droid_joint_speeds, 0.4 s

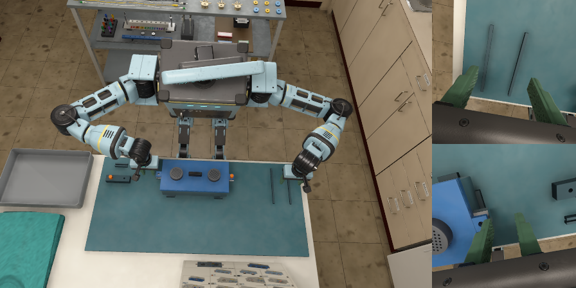R joints 117 58 -96 134 87 -86 75, 369 -226 126, 1 1 -100, 1 -100 -1, 30. L joints 100 78 -69 120 91 -96 40, 406 393 165, 0 -1 -100, -2 -100 1, 68. Torso joints 419. Base. Camera 892 14 1358, -48 4 -88, -2 100 5

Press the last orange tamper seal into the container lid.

[-0.06, 0.69, -0.08, -0.10, -0.11, 0.08, -0.78, 0.73, 0.00, 0.00, 0.00, 0.00, 0.00, 0.00, 0.00, 0.38, -0.001, 0.000, 0.000, 0.000]
